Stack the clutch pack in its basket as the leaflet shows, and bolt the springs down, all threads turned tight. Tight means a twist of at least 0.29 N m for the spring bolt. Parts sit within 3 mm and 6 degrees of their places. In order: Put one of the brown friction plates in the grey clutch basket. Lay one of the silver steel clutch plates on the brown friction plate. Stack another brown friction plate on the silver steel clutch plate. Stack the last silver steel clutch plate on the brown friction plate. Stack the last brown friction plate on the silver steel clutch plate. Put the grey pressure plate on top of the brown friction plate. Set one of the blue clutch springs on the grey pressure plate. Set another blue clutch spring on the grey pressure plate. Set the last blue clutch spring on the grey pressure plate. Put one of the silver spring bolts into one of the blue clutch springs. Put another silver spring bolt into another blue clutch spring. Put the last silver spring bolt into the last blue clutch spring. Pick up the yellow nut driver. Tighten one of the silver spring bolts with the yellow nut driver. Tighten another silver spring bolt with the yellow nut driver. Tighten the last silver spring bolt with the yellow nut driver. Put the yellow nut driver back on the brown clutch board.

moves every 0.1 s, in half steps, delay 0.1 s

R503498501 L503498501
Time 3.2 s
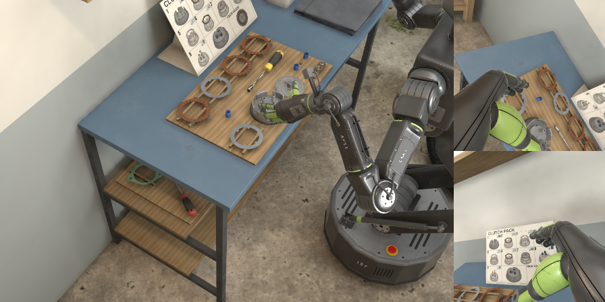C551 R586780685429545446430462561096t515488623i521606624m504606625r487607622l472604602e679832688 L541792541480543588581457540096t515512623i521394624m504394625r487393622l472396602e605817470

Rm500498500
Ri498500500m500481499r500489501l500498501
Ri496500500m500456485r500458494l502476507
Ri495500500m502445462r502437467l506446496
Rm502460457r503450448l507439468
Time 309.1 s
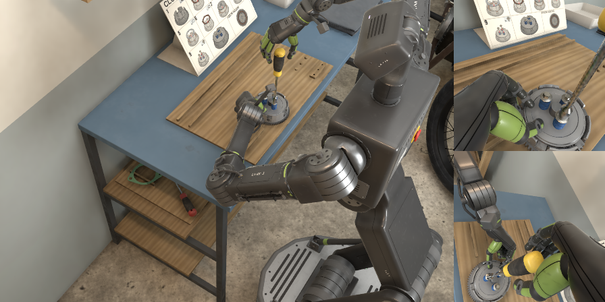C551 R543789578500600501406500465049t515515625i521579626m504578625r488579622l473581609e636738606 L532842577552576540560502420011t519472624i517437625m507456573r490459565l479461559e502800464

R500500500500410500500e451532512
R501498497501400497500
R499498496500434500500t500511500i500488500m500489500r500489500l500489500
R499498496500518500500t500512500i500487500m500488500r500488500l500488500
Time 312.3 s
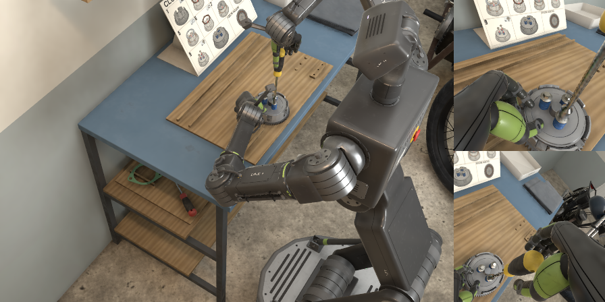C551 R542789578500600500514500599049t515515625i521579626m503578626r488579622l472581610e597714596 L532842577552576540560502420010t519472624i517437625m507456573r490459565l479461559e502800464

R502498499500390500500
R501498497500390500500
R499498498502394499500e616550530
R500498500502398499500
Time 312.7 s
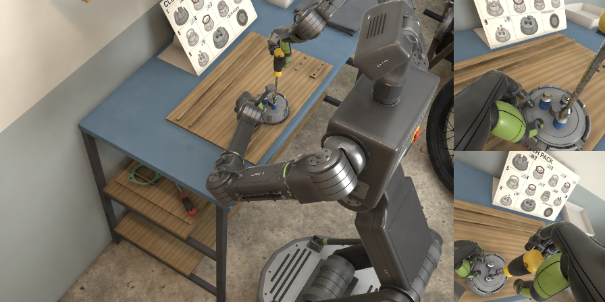C551 R543789578500600500437500578049t515515625i521579626m503578626r488579622l472581610e620722603 L532842577552576540560502420010t519472624i517437625m507456573r490459565l479461559e502800464

R500498500500406500500
R500498500500414500500e576546506
R500498500500418500500
R499498498498422501500
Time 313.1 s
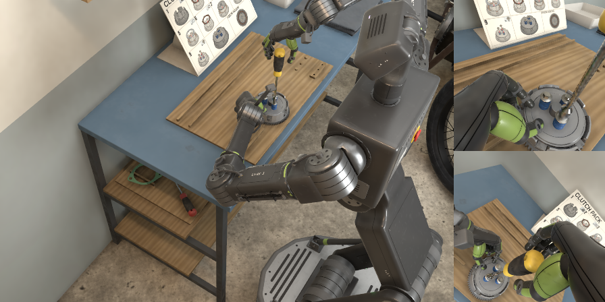C551 R543789578500600501402500520049t515515625i521578626m503578626r488579622l472581610e636732605 L532842577552576540560502420010t519472624i517437625m507456573r490459565l479461559e502800464

R497498499498422501500e516534505
R498498501500422500500e499538509
R500500500502420499500e479542512
R499500498502416499500e462538513
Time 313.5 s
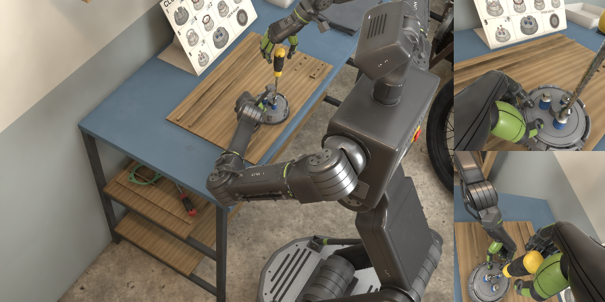C551 R542789578500600501405500469049t515515625i521578626m503578626r488579622l472581610e637737606 L532842577552576540560502420010t519472624i517437625m507456573r490459565l479461559e502800464

R499500498499408498500
R499498498499398498500t500503500i500498500m501498500r500498500
R499496498500448500500t500514500i500487500m501487500r500487500l500489500
R499498498501536502500
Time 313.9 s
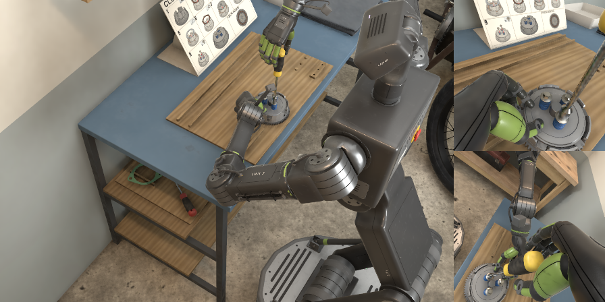C551 R543789578500600500446500416048t515515625i521578626m504578626r488578622l472581610e626742608 L532842577552576540560502420011t519472624i517437625m507456573r490459565l479461559e502800464

R504498499501586502500t500512500i500487500m500488500r500488499l500490499
R505498496501592502500t501503499i500497499m500499499r500494499l500492500
R501498496500588500500t502509497i499495498m500499498l500494500
R497498497498584501500t503516495i499493497m500498498
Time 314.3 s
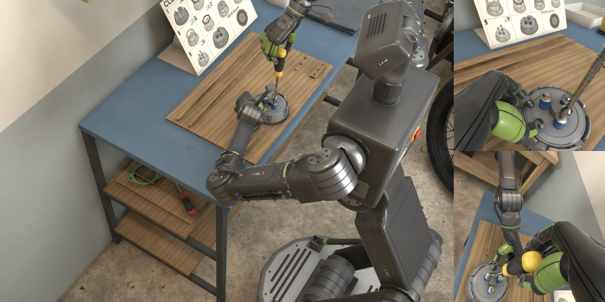C551 R543789578500600501412501453026t514525625i522567626m504566626r487563621l472567609e636743607 L532842577551576540560502420010t519472624i517437625m507456573r490459565l479461559e502800464

R497498497499584503500t502517496i499491498
R499496496501584502500i500490497m500495499r500498500l500499500e496484501
R501496497501586502500t502515496i500489497l500499500
R499498498500588500500l500499500
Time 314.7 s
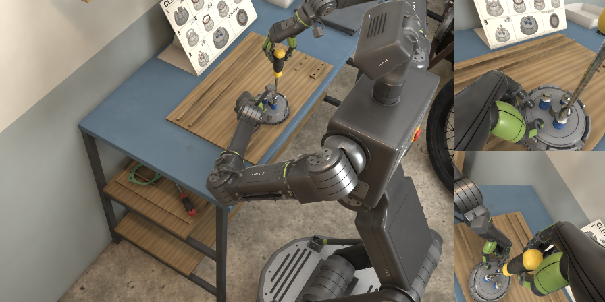C551 R543789578500600501401500514024t514528624i521568626m504567625r487562621l472564609e635740607 L532842577552576540560502420010t519472624i517437625m507456573r490459565l479461559e502800464

R497498497498596501500
R497498497498602501500
R499498498500606500500
R499498498500610500500e377462481
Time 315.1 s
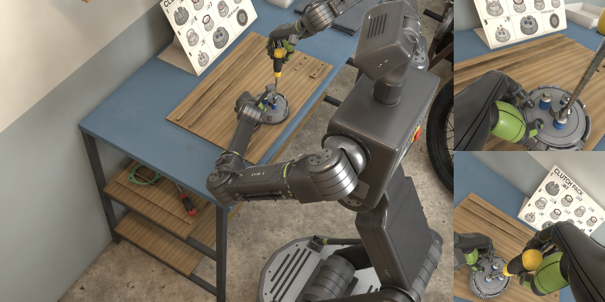C551 R542789578499600499435500576024t515528624i522567625m504567625r487561621l472563609e615734607 L532842577552576540560502420010t519472624i517437625m507456573r490459565l479461559e502800464

R499498498500612500500e382444464
R501498497499610498500t502513496i499490497e397422446
R501498497499612498500t501506498i499495499m500498499e414410434
R502498499499610498500t500499500i500501500m500501500e430426437
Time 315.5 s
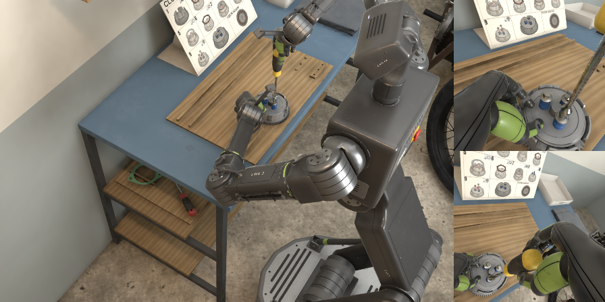C551 R542789578499600500511500599024t514528624i522567625m504566625r487561621l472563609e594719597 L532842577552576540560501420010t519472624i517437625m507456573r490459565l479461559e502800464

R502496499501546497500t500498500i500503500m500503500r500503500l500503500
R501498497501458497500t500496500i501505500m500505500r500505500l500505500
R504498499499406498500t501488500i500512500m500511500r500513500l500516500e561500524
R504498499500390500500t501490500i500508500m500509500l500515500
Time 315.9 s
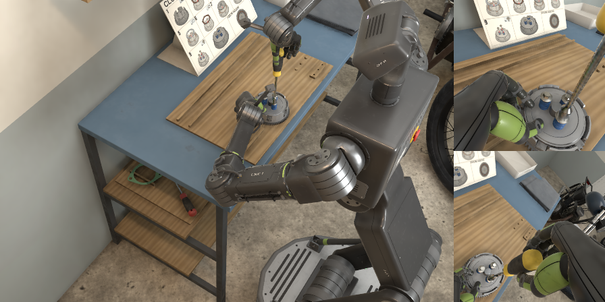C551 R542789578500600501530499595029t514525624i522570625m504569625r487563621l472566609e592714594 L532842577552576540559502420010t519472624i517437625m507456573r490459565l479461559e502800464

R504498499500388500500r500511500
R502498499502390499500i499500500r500507500
R500498500502394499500
R499498498502398499500
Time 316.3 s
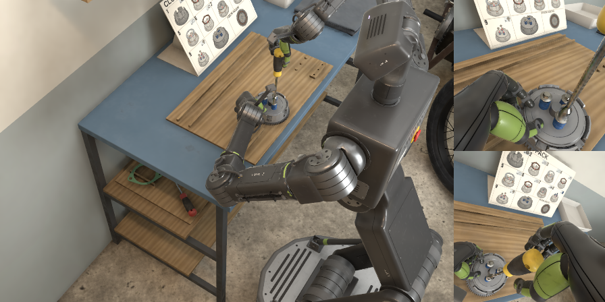C551 R543789578500600501442499581048t515516624i521578626m504578625r487578621l472581609e619723604 L532842577552576540560502420010t519472624i517437625m507456573r490459565l479461559e502800464

R499498498500402500500e601554512
R502500499500410500500
R500498500500416500500
R500500500499420498500
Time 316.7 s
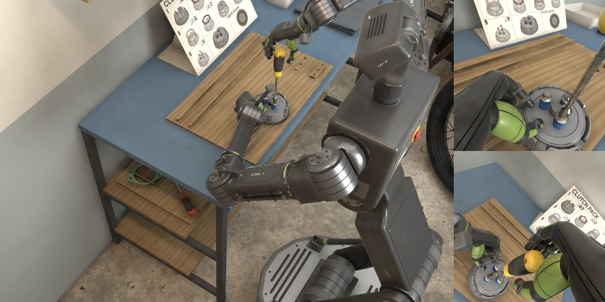C551 R543789578500600501403500524048t515515624i521578626m504578625r487579621l472581609e636733605 L532842577552576540560502420010t519472624i517437625m507456573r490459565l479461559e502800464

R498498501500424500500
R497498499498424501500e502528506
R497498499500420500500e482538510
R500500500500418500500e470540512
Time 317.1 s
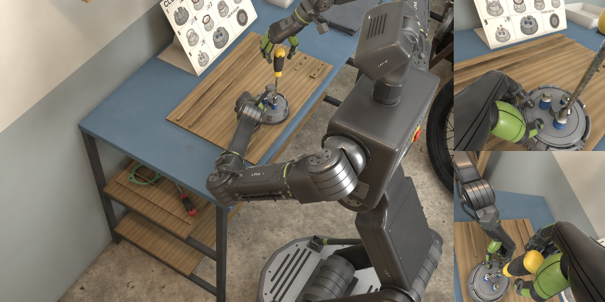C551 R542789578500600501404500474048t515515624i521578626m504578625r487579621l472581609e638737606 L532842577552576540560502420010t519472624i517437625m507456573r490459565l479461559e502800464

R502500499500410500500
R501498497502400499500
R499498496502426499500t500510500i500490500m500491500r500491500l500491500
R499498496500508500500t500512500i500488500m500488500r500488500l500489500
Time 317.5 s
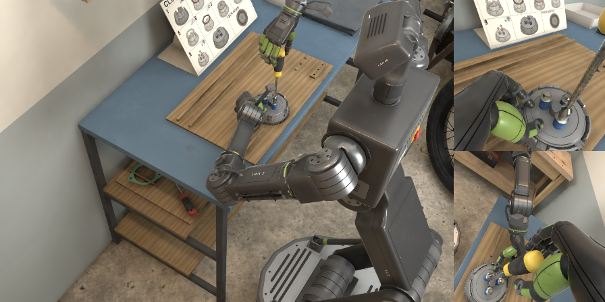C551 R543789578500600501441500419048t515515624i521578626m504578625r487579621l472581609e628742608 L532842577552576540560502420010t519472624i517437625m507456573r490459565l479461559e502800464

R502498499500576500500t500512500i500487500m500488500r500488500l500489500
R504498499499594503500t500509500i500494500m500495500r500495500l500495500
R501498497499588503500t500497500i500499499m500498500r500495500l500494500
R499498496500586500500t501504498i500495498m500499499r500495500l501494500
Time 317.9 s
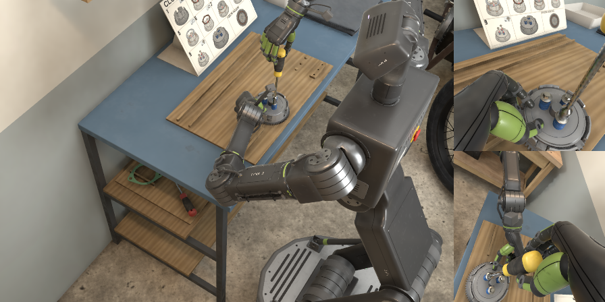C551 R543789578500600501414500450028t514525625i521568626m504567626r487566621l472568610e636743607 L532842577552576540560502420010t519472624i517437625m507456573r490459565l479461559e502800464

R497498497500584500500t502511497i500491498m500497499
R499498496499582503500t503519495i499489497m500497498
R499498498499584503500m500497499
R499498498501588502500i499489497m500496499r500499500
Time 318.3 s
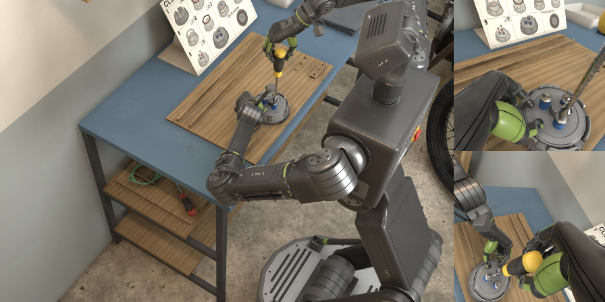C551 R543789578500600500400500509026t514526624i521567626m504566625r487561621l473563609e636741607 L532842577552576540560502420010t519472624i517437625m507456573r490459565l479461559e502800464

R499498498500594500500t502516496i500488497
R499498496498600501500e403460500
R497498497498606501500i499488497
R499498498500610500500
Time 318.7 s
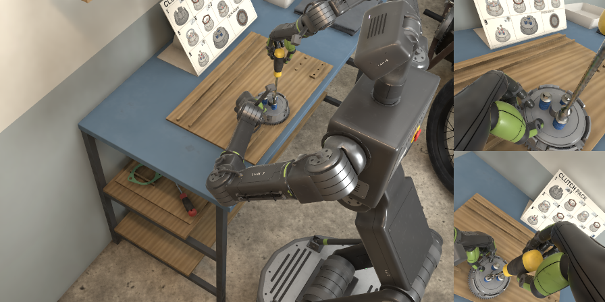C551 R543789578499600500431500572026t514526624i522567626m504566625r487560621l473563609e617734607 L532842577552576540560502420010t519472624i517437625m507456573r490459565l479461559e502800464

R499498498499610498500e380456471
R501500497499612498500e393428454
R501498497501612497500t501509498i500493498m500498499e410410440
R502498499501612497500t500501500i500499500m500499500e424414433
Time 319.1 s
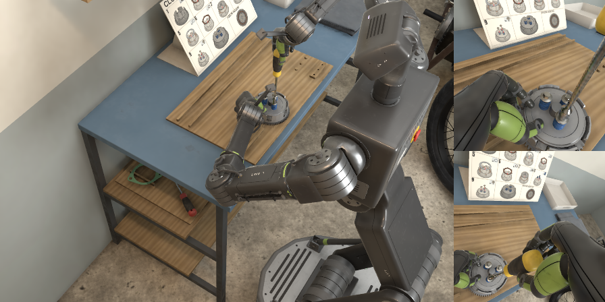C551 R542789578499600500506500600026t514526624i521568626m504566625r487560621l473563609e595721599 L532842577552576540560501420010t519472624i517437625m507456573r490459565l479461559e502800464

R501498497499590498500t500498500i500502500m500502500r500502500l500502500e448442446
R501498497500548500500t500496500i500504500m500504500r500505500l500505500
Rt501491500i500510500m500510500r500514500l500510500
Rt501490500i500511499m500512500r500513500l499516500
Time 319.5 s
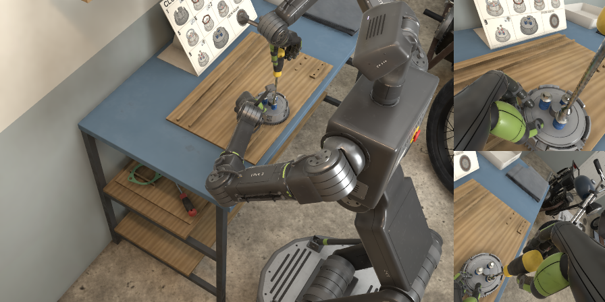C551 R542789578499600501555499584032t514522624i522571626m503569625r487564621l473566610e588714592 L532842577552576540560502420010t519472624i517437625m507456573r490459565l479461559e502800464

Rt501494500i499506499m501508500r500511500l500512500
Rr500506500l500508499
R499498498499480498500i500499500
R500498500499436498500r500502500l500501500e532494512
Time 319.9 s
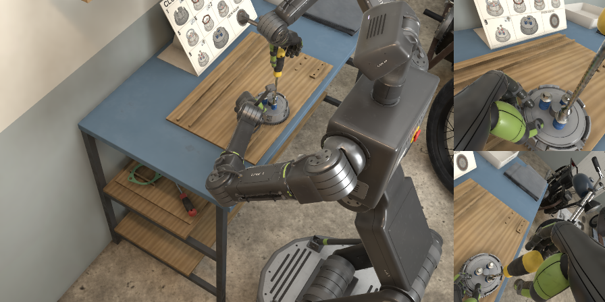C551 R543789578499600501554499584049t515515624i521579625m504579625r487577621l473580609e588714592 L532842577552576540560502420010t519472624i517437625m507456573r490459565l479461559e502800464

R502498499500402500500
R504498499500392500500
R502498499500390500500e593516536
R500498500500390500500
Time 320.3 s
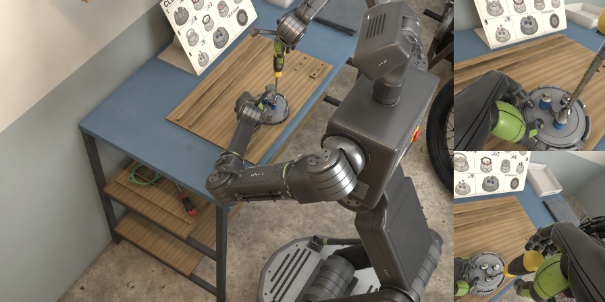C551 R542789578500600500485500599049t515515624i521578625m504579625r487579621l473581609e604715599 L532842577552576540560502420010t519472624i517437625m507456573r490459565l479461559e502800464

R501498497502392499500
R502498499502396499500e617554527
R502498499500402500500
R500498500500410500500
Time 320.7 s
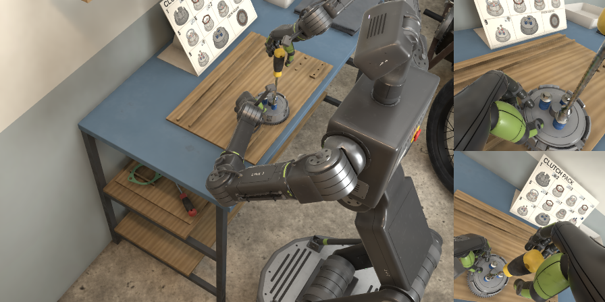C551 R543789578501600501419500558049t515515624i521578625m504579625r487579621l473581609e628725604 L532842577552576540560502420010t519472624i517437625m507456573r490459565l479461559e502800464

R500498500500418500500
R499500498500422500500
R497498499498424501500
R498498501500424500500e508536506
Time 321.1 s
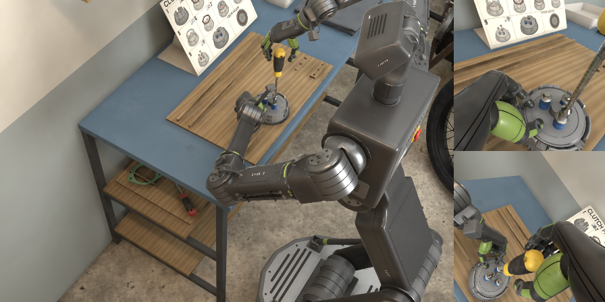C551 R543789578500600501400500507049t515515624i521578625m504579625r487579621l473581609e637732605 L532842577552576540560502420010t519472624i517437625m507456573r490459565l479461559e502800464

R500498500500422500500e495544510
R500500500500418500500e477542512
R499498498500414500500e460540514
R499500498502404499500
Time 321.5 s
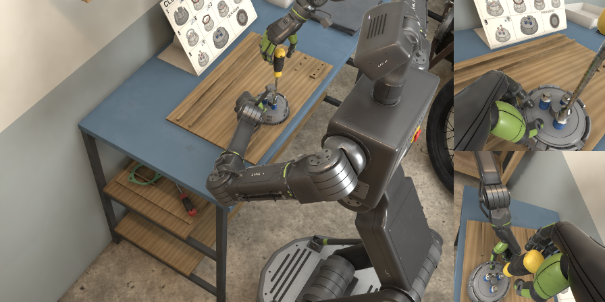C551 R543789578500600501417500445049t515515624i521578625m504579625r487579621l473581609e633742608 L532842577552576540560502420010t519472624i517437625m507456573r490459565l479461559e502800464

R499500498502404499500t500505500i500495500m500495500r500495500l500496500
R499498496500472500500t500512500i500488500m500488500r500488500l500489500
R501498496500556500500m500488500r500488500l500489500
R504496499501592502500t500510500i500489500m500488500r500489500l500489500
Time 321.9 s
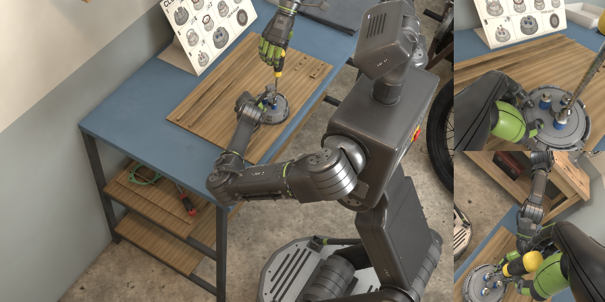C551 R542789578500600501442501419033t515522624i521570625m504571625r487571622l472573610e629744608 L532842577552576540560501420011t519472624i517437625m507456573r490459565l479461559e502800464

R504496499499592503500t500497500i500501500m500495500r500495500l500495500
R499498498499586503500t501501500i499499500m500500499r500496500l500495500
R497498497500582500500t502509498i499496499m500500499
R497498497500582500500t502517496i499492498m500498498
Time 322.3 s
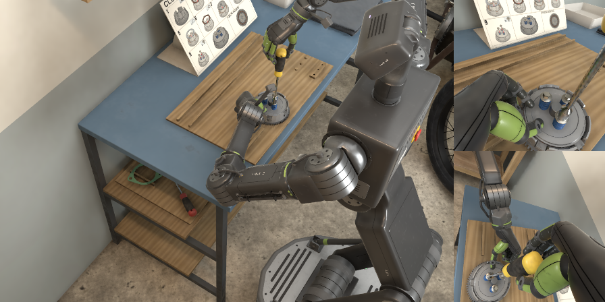C551 R543789578500600501404500472029t514523624i521569626m504565625r487563622l472565610e637744607 L532842577552576540560502420010t519472624i517437625m507456573r490459565l479461559e502800464

R499498496499584503500t502517496i500490498m500496499e483484500
R501498496499588503500t502516496i500488497m500494499r500498500l500499500
R501498497500590500500
R497498499500598500500l500498500
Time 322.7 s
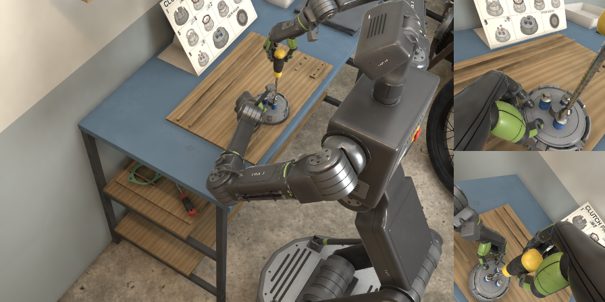C551 R543789578500600500406500535026t514526624i522568626m504565625r487561622l472563609e630740608 L532842577552576540560502420010t519472624i517437625m507456573r490459565l479461559e502800464

R497498499500604500500t502516496m500495498
R499498496498608501500
R499498496500610500500e378454476
R499500498499610498500e388426458
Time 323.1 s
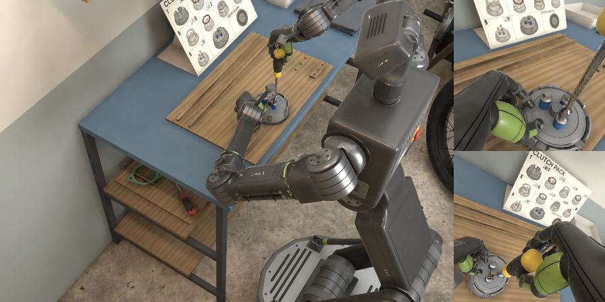C551 R542789578499600499457500590026t514525624i522568626m504564625r487560622l472562609e607733606 L532842577552576540560501420010t519472624i517437625m507456573r490459565l479461559e502800464

R501500497499612498500t501512497i499491498m500497499e405408444
R504498499499612498500t500504499i500497499m500499499e420408434
R502498499499598498500t500499500i500501500m500501500r500501500l500501500
R500498500499522498500t500497500i500503500m500503500r500504500l500504500
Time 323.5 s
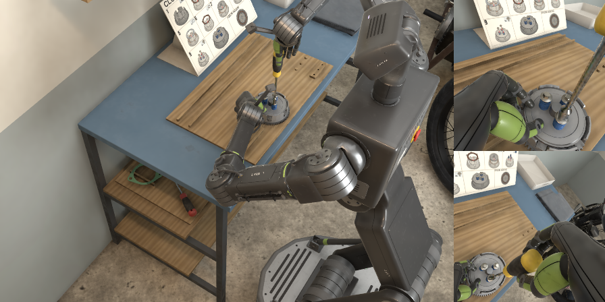C551 R542789578499600501536500593027t514524624i522569626m504565625r487560622l472562609e590717595 L532842577552576540560502420010t519472624i517437625m507456573r490459565l479461559e502800464

R502498499501438497500t501495500i500505500m500505500r500506500l500506500e533496510
R506498498501398497500t501489500i500511499m500513500r500513500l500517500
R504498499499390498500t501493500i500508499l499515500e587510532
R499498498500390500500i499504500m500507500r500511500l500511499
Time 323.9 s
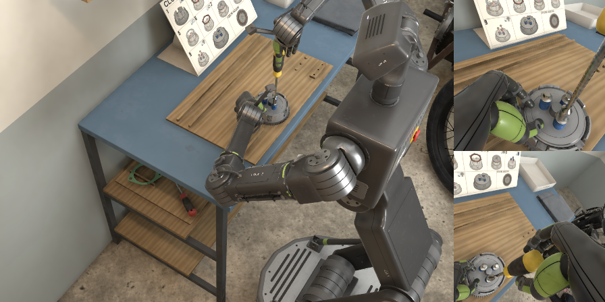C551 R543789578500600500494500600044t515517624i522577625m504574625r487570622l472574610e602718599 L532842577552576540560502420010t519472624i517437625m507456573r490459565l479461559e502800464

R499498498500390500500r500507500
R502498499500392500500e621548526
R502498499500398500500
R501498497500406500500
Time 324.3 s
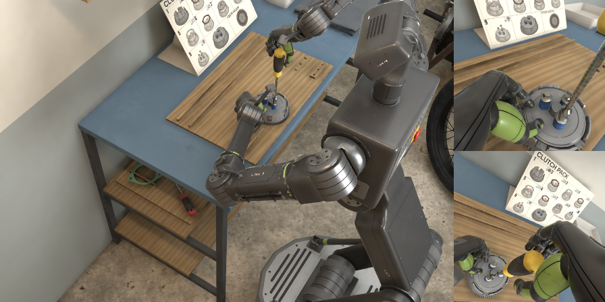C551 R543789578500600500430500571049t515515624i521579626m504578625r487579622l472581609e621724604 L532842577552576540560502420010t519472624i517437625m507456573r490459565l479461559e502800464

R499500498500414500500
R498500501500418500500
R498498501500420500500e534522499
R499498498498424501500
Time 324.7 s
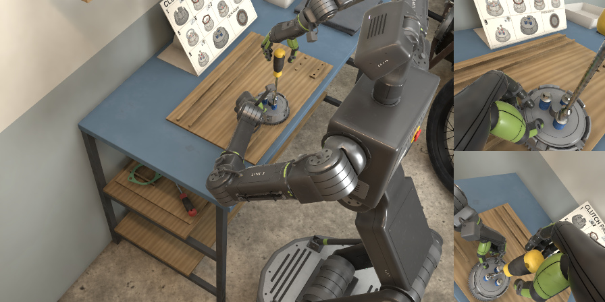C551 R543789578500600501400500504049t515515624i521579626m504578625r487579622l472581609e637735605 L532842577552576540560502420010t519472624i517437625m507456573r490459565l479461559e502800464

R499498498498424501500e498526505
R500498500500420500500e478536510
R500500500502416499500e464538512
R499500498502408499500e445530512
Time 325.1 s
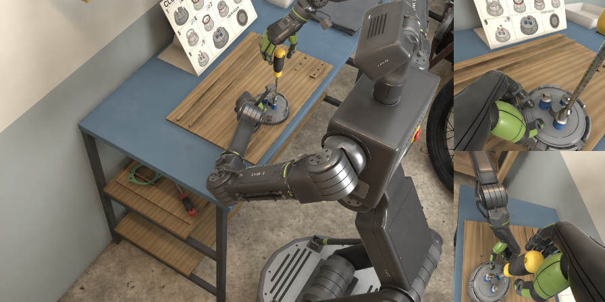C551 R543789578500600501414500449049t515515624i521579626m504578625r487579622l472581609e634741607 L532842577552576540560502420010t519472624i517437625m507456573r490459565l479461559e502800464

R499498498500398500500t500502500i500499500m500499500r500499500l501497500
R499498498500448500500t500513500i500488500m500488500r500488500l501486500
R499500498500534500500i500488500
R504498499500586500500t500511500i500487500m500488500r500488500l500488500
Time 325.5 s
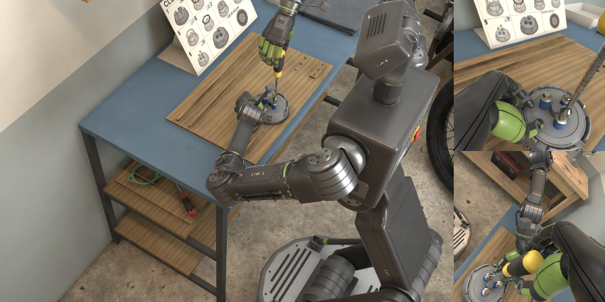C551 R542789578500600501446501416035t515522624i521572626m504572625r487572622l473572609e628743608 L532842577552576540560501420011t519472624i517437624m507456573r490459565l479461559e502800464

R503496497499592503500t500499500i500499499m500495500r500495500l500495500
R501496496499588503500t501501500i500497499m500500499r500494500l500497500
R497498497501584502500t502510498i500494498m500500499
R497498497500582500500t502516496i500491498m500498499
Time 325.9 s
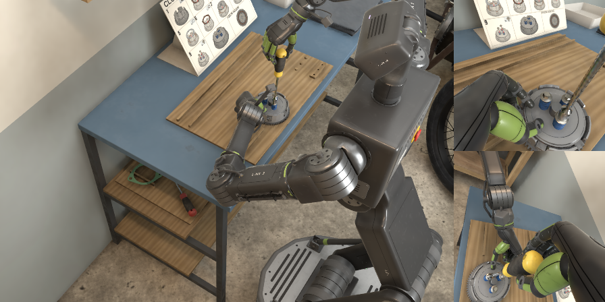C551 R543789578500600501405500468028t514524625i521568625m504566625r487563622l473564609e637743607 L532842577552576540560502420010t519472624i517437625m507456573r490459565l479461559e502800464

R499498498498582501500t502517495i500490498m500496499e494484500
R499498498499586503500t503517496i499489498m501495499r500499500l500498500
R499498498500590500500i499488497
R499498496500596500500t503515496
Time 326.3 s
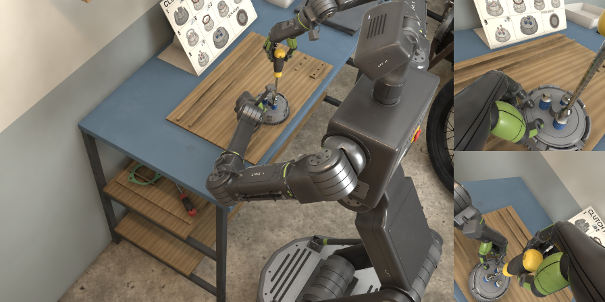C551 R543789578500600500402500522025t514527624i522568626m504566625r487561622l473563609e635741607 L532842577552576540560502420010t519472624i517437625m507456573r490459565l479461559e502800464

R499498496500602500500
R499498498500606500500
R499500498500610500500e375464481
R499500496499612498500e382438464
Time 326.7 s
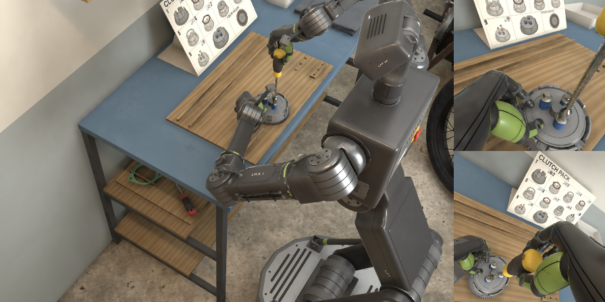C551 R543789578499600500452500588025t515527624i521568626m504566625r487560622l473562609e608733606 L532842577552576540560501420010t519472624i517437625m507456573r490459565l479461559e502800464

R499500498499610498500t502514496i499490497e400414448
R501500497499612498500t501507498i500495499m500498499e414406434
R504498499499612498500t500499500i500501500m500501500e430426437
R501498497499580498500t500498500i500503500m500503500r500503500l500503500
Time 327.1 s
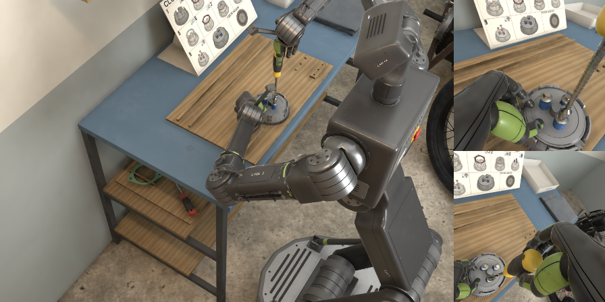C551 R542789578499600500521500598025t514526624i521567626m504565625r487560622l473562609e594719597 L532842577552576540560502420010t519472624i517437625m507456573r490459565l479461559e502800464

R499498498500536500500t500496500i500505500m500505500r500505500l500505500
Rt501489500i500511500m500512500r500517500l500516500
Rt501491500i500509500m500510500l499516500
Ri500505499l500511500
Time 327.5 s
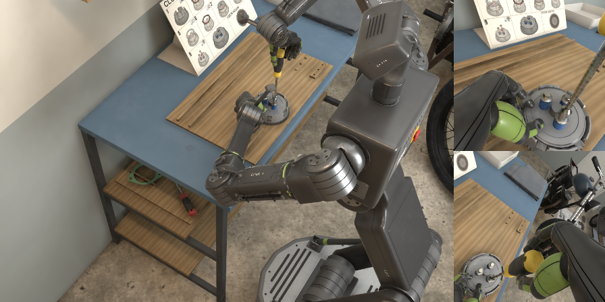C551 R542789578499600501555499584042t515518624i521576626m504575625r487572622l472573609e588715593 L532842577552576540560502420010t519472624i517437625m507456573r490459565l479461559e502800464

Rt500499500r500504500l500505500
hold
R502500499499486498500
R502500499499446498500e526492508
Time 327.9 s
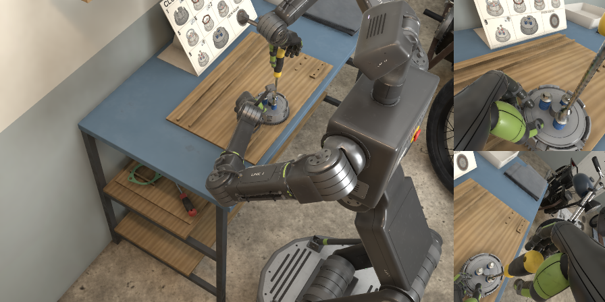C551 R542789578499600501554500584048t515515624i521579625m504578625r487578622l472581609e588715593 L532842577552576540560502420010t519472624i517437625m507456573r490459565l479461559e502800464

R502498499500408500500
R502496499500392500500
R501498497500390500500e590514535
R501498497502390499500
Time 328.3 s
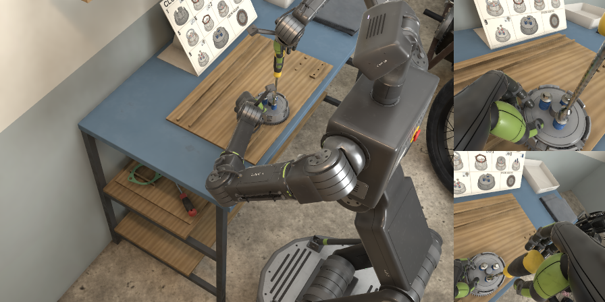C551 R542789578500600500489500599048t515515624i521579625m504578625r487579622l472581609e603715599 L532842577552576540560502420010t519472624i517437625m507456573r490459565l479461559e502800464

R501498497502390499500
R502498499500394500500e620552529
R500498500500400500500
R500498500500406500500
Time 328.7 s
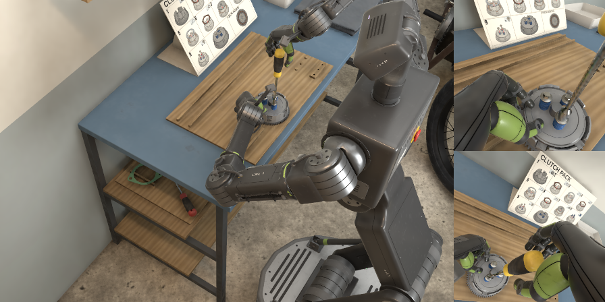C551 R543789578500600501421500562048t515515624i521579625m504578625r487579622l472581609e627725605 L532842577552576540560501420010t519472624i517437625m507456573r490459565l479461559e502800464

R500498500500414500500
R500498500500420500500
R499498498500422500500
R497498499498424501500e512530504
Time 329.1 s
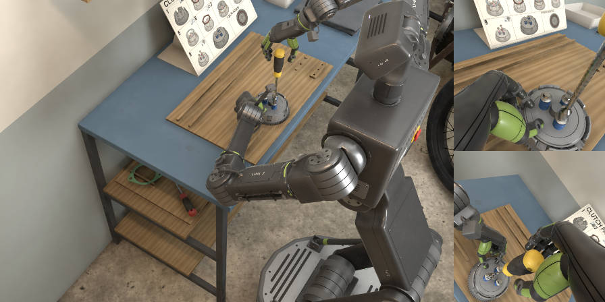C551 R543789578500600501400500502048t515515624i521579625m504578625r487579622l472581609e637734605 L532842577552576540560502420010t519472624i517437625m507456573r490459565l479461559e502800464

R498498501498422501500e494538508
R500500500500418500500e479540512
R499500498502414499500e462536513
R499498498502406499500
